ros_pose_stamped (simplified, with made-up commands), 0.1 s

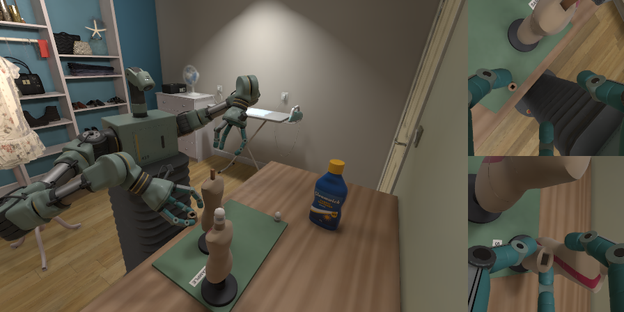R 561 -143 235, 50 59 -63, 86 -28 42, 36, tips 0 -20 147, 27 16 146, -23 14 151. L 469 90 349, 0 -48 -88, -8 -88 48, 76, tips 0 45 147, 42 -24 147, -39 -22 147. Base. Camera 990 -461 647, -60 69 -40, 75 66 3
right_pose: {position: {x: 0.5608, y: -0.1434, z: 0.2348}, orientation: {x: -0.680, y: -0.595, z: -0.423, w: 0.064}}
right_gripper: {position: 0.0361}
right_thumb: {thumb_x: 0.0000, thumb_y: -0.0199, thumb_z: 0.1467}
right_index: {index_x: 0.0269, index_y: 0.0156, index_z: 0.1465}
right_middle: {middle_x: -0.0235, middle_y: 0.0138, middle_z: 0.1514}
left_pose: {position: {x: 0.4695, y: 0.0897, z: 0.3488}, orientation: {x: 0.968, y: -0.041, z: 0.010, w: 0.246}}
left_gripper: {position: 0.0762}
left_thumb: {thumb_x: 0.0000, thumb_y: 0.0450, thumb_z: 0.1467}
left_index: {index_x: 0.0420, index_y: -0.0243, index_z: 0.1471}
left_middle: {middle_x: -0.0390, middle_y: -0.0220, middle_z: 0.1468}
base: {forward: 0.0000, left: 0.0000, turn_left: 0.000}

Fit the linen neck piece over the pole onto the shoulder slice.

right_pose: {position: {x: 0.5583, y: -0.1218, z: 0.2975}, orientation: {x: -0.651, y: -0.623, z: -0.428, w: 0.072}}
right_gripper: {position: 0.0212}
right_thumb: {thumb_x: 0.0000, thumb_y: -0.0159, thumb_z: 0.1449}
right_index: {index_x: 0.0272, index_y: 0.0158, index_z: 0.1466}
right_middle: {middle_x: -0.0184, middle_y: 0.0071, middle_z: 0.1494}
left_pose: {position: {x: 0.4694, y: 0.0897, z: 0.3489}, orientation: {x: 0.968, y: -0.041, z: 0.010, w: 0.247}}
left_gripper: {position: 0.0759}
left_thumb: {thumb_x: 0.0000, thumb_y: 0.0448, thumb_z: 0.1467}
left_index: {index_x: 0.0417, index_y: -0.0241, index_z: 0.1471}
left_middle: {middle_x: -0.0390, middle_y: -0.0221, middle_z: 0.1467}
